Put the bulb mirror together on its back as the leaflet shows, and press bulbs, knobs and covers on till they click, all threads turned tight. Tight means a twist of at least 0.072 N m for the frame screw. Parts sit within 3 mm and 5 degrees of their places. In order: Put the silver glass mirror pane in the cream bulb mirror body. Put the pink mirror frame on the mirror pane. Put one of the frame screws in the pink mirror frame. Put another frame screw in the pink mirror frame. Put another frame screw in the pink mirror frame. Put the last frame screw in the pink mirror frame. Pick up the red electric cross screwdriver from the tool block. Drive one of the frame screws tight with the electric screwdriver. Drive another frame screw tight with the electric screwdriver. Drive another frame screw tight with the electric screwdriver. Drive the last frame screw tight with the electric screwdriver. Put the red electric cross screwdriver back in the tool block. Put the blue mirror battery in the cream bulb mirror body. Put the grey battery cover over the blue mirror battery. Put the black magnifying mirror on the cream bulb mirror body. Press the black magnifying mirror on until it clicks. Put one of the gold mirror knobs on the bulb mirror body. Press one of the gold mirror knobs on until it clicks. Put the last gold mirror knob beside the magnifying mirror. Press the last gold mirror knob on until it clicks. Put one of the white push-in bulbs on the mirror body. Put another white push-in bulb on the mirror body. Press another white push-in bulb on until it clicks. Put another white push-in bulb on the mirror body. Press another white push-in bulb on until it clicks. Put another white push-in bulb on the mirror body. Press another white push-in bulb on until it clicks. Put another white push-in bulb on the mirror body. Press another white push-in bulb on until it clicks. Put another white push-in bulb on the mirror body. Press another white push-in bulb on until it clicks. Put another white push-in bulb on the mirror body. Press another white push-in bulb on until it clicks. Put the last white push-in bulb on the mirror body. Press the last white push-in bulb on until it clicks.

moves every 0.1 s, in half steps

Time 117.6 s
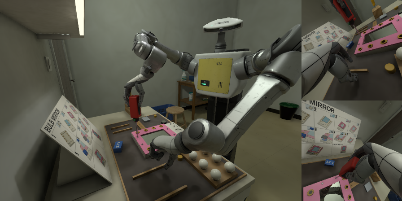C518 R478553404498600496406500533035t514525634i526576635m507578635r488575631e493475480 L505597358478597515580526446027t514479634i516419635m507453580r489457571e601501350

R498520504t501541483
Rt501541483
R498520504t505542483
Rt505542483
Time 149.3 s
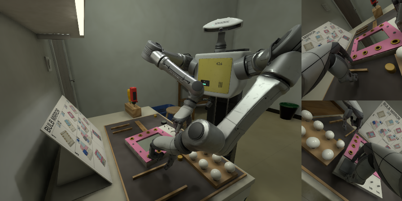C518 R536598404500600499417500444028t514519633i516579635m507549568r489547560e502494458 L504597358479597515580526446027t514479634i516419635m507453581r489457571e601501350

R500496503t500497500i501505501
R500480503i500505501
R495468515t500506500i500496500m500498512r500497511
R484466548500498500500t501517498i501484497m500498510r500497508
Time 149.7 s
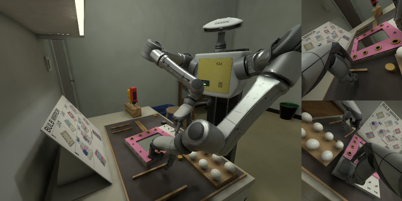C518 R535595405500600500417500444031t513518633i516583635m507548570r489546562e502491459 L504597358479597515580526446027t514479634i516419635m507453581r489457571e601501350

R472474578500496500500t502527495i502474494m500499505r500499504
R464486596500494500500t499497501i499503501m500501504r500499503
R461496599503492500500m500500502
R461500599503492500500
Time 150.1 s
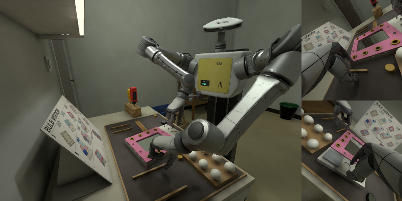C518 R530591420500600499419499441011t516531633i517570634m507547578r489544569e493485472 L504597358479597515580526446027t514479634i516419635m507453581r489457571e601501350

R464500599501494501500m500500501
R463500601500494500500t500499500
R463502601501494499500e463490587
R463510601503494500500e466494587
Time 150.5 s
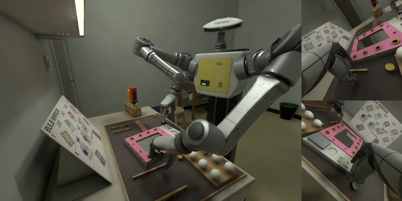C518 R522592440500600499422500437026t514521634i516580636m507547580r489543571e484483489 L504597358479597515580526446027t514479634i516419635m507453581r489457571e601501350

R469518587501494501500e471508574
R480528557e474520546
R489528529
R497518511
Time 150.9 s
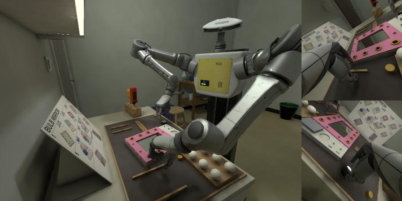C518 R516597456500600500425500434026t514521634i516580636m507547580r489543571e480486499 L504597358479597515580526446027t514479634i516419635m507453581r489457571e601501350

hold
hold
R503498503500498500500
hold
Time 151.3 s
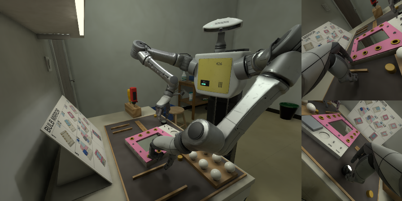C518 R516597456500600500425500434026t514521634i516580636m507547580r489543571e479487499 L504597358479597515580526446027t514479634i516419635m507453581r489457571e601501350

R501500501500500500500
R501504499
R501512499
R503520500
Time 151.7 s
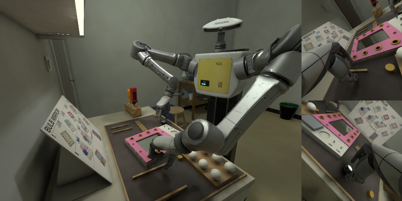C518 R516599456500600500425500434026t514521634i516580636m507547580r489543571e479488499 L504597358479597515580526446027t514479634i516419635m507453581r489457571e601501350

R501524501
R501520501
R501510501
hold
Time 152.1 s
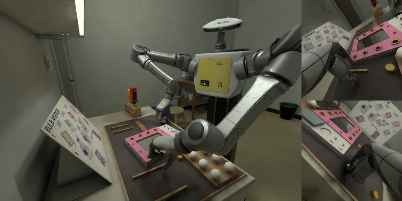C518 R516603455500600500425500434026t514521634i516580636m507547580r489543571e478492497 L504597358479597515580526446027t514479634i516419635m507453581r489457571e601501350

hold
Rt500503500i500497500
Rt501505500i500494500
Rt501505500
Rt501505500i500495500
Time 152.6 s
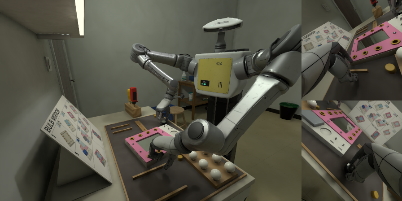C518 R516603455500600500425500434020t514525634i516576636m507547580r489543571e478492497 L504597358479597515580526446027t514479634i516419635m507453581r489457571e601501350

Rt500509498i501490498
Rt502521495i503479494m500500497r500501497
R501492501t502527491i504472490r500500497
R501474501t502524493i504476492m500500496r500500497
R501456499t502523493i504477493m500500497r500500497
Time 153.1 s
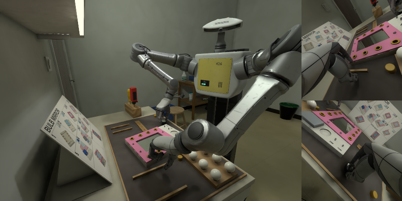C518 R516602455500600500425500434017t515527634i516574635m507547577r489543568e479491498 L504597358479597515580526446027t514479634i516419635m507453581r489457571e601501350

R504446493500496500500t502522494i504478493m500500497r500500497
R511450473500490500500t501520495i502479494m500500497r500500497
R520462437500480500500t501519495i502480494m500500497r500501497e528454471
R529478405500472500500t501519495i502481495m500500497r500501497e533466444
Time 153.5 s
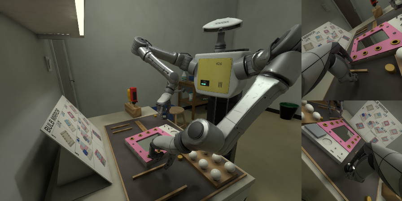C518 R517592452500600500428500431018t515526634i516574635m507547573r489543565e482480497 L504597358479597515580526446027t514479634i516419635m507453581r489457571e601501350

R533488389500468500500t501518496i503482496m500500497r500501497e535480435
R533498389500468500500t501517496i503483496m500500497r500501498e532492435
R533506392499468499500t501516496i502483496m500501497r500501498e530504436
R530514403499472499500t501514497i502486496r500502499
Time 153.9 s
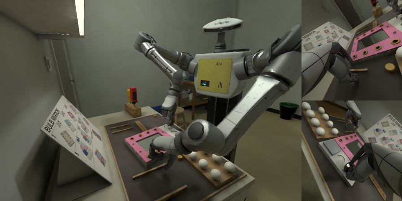C518 R524591426500600501447501415018t515526634i517574636m507547569r489545561e490477483 L504597358479597515580526446027t514479634i516419635m507453581r489457571e601501350

R521524434499482499500t500513497m500501499
R511528465497490500500t501512497i502488497
R503518489t501513497i501487497
Rt501516496i501485496
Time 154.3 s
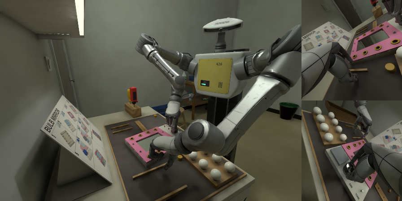C518 R527596416500600501455501411019t514526634i517574635m507548568r489547561e492482476 L504597358479597515580526446027t514479634i516419635m507453581r489457571e601501350

Rt502518496i502483496
Rt501518496
Rt501517496
R500502506t501516497i502484496
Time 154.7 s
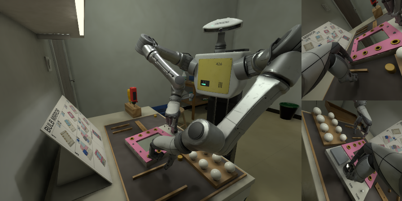C518 R527596416500600500455500411018t515526634i517574636m507548568r489547561e492482476 L504597358479597515580526446027t514479634i516419635m507453581r489457571e601501350

R500504506t501514497i501485496
R500504506t501513497i501486496
R501504504t501512497i502488497
R501506504t501511498i502489498
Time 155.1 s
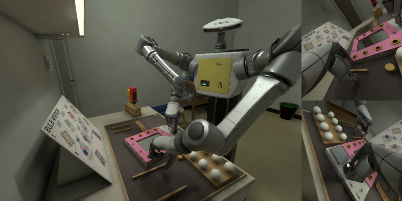C518 R527597417500600500455500411019t514526634i516574635m507548568r489547561e491483476 L504597358479597515580526446027t514479634i516419635m507453581r489457571e601501350

R503506503t501512497
Rt501514497i501487497
Rt501514497
R500498503t501512498i502488497
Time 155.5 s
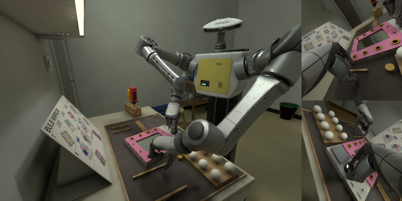C518 R527598417500600500455500411019t515526634i516574636m507548568r489547561e491484476 L504597358479597515580526446027t514479634i516419635m507453581r489457571e601501350

Rt501512498i502488497
Rt500507499i501493499
Rt500502500i499499500
Rt500500499i499501500
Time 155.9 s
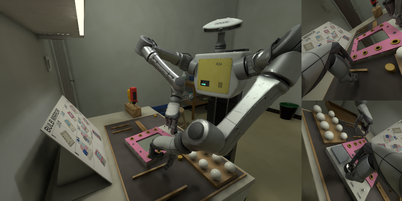C518 R527598417500600500455500411020t514525634i516575636m507548568r489547561e491484476 L504597358479597515580526446027t514479634i516419635m507453581r489457571e601501350

Ri500501500
Rt500499500
Rt500499500i500501500
Rt499497500i500503499
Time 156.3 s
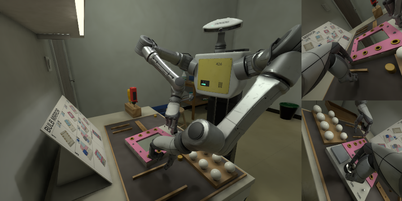C518 R527598417500600500455500411022t514524634i516576636m507548568r489547561e491484476 L504597358479597515580526446027t514479634i516419635m507453581r489457571e601501350

Ri500503500
Rt500499500m500499504r500498503
Rt500501500m500499506r500497507
R500494503m500500506r500497507
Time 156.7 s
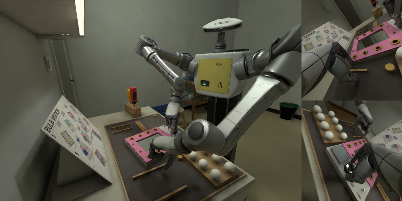C518 R527598417500600500455500411025t514522634i516579636m507548570r489545562e491484476 L504597358479597515580526446027t514479634i516419635m507453581r489457571e601501350

R500480503i500499499m499500507r500499506
R497470494496500501500m499500506r500500504
R490478471489500505500m500499504r500500503
R484494460484500507500m500500502
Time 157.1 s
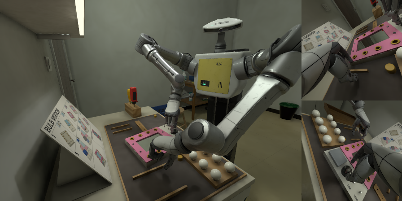C518 R526594416499600498455498411024t514523634i516579635m506547578r489543570e491481477 L504597358479597515580526446027t514479634i516419635m507453581r489457571e601501350

R488510473m500500502
R496518493
R500520503499500501500
R500526503
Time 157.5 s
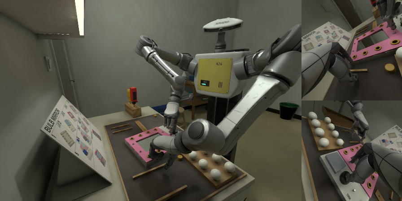C518 R524595411497600493455492411023t514523633i516579635m507547580r489543571e491484476 L504597358479597515580526446027t514479634i516419635m507453581r489457571e601501350

Rt500500501
hold
hold
Rt500499502
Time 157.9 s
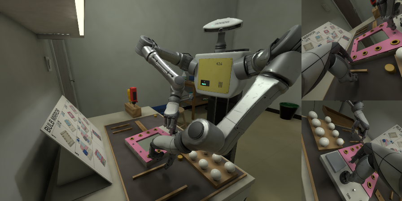C518 R525595411497600494456493411023t514523633i516579635m507547580r489543571e491484476 L504597358479597515580526446027t514479634i516419635m507453581r489457571e600502350

R499514501t499497502i500502501e499514493
R499490501t499496502
R497476511t500499500i500498500
R492476532t501505500i500493500
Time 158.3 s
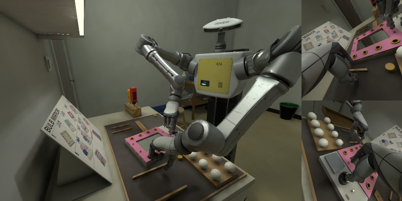C518 R524593411497600493455493411027t514521635i516581636m507547580r489543571e491482477 L504597358479597515580526446027t514479634i516419635m507453581r489457571e600502350

R487486559499498501500t501507499
R476496586500496500500t500504499i500497499
R470500599501494499500t501512497i501489497m500500498r500500499e463492584
R467502605504494499500t500501500i500499500m500501500r500500501e467490591
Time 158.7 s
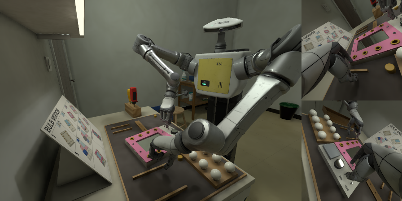C518 R520591423497600493457492410017t515527634i516575635m507547580r489543571e485480490 L504597358479597515580526446027t514479634i516419635m507453581r489457571e601501350

R470502605504494499500e471490595
R470502605504494499500m500500501r500500501e468506618
R470500605504496499500i500501500e465524645
R470502605506496497500e473536662
